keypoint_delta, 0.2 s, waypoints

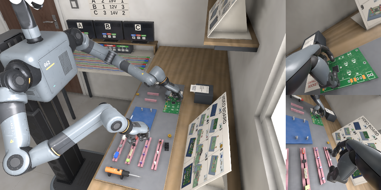R -62 709 589, 0 100 0, 87 0 49, 16, tips 17 24 108, 26 69 109, 6 44 75, -13 41 67. L 144 824 986, -1 100 -7, -100 0 8, 18, tips 17 -23 108, 26 -70 109, 6 -44 75, -13 -41 67. Base. Camera 1653, -4 61 79, 100 6 0

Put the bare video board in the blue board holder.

R500500500496500498504500502t500500500i501500500m500500500r500500500 L500513502495500500504500500t500500500i500500500m500500500r500500500 B500500500
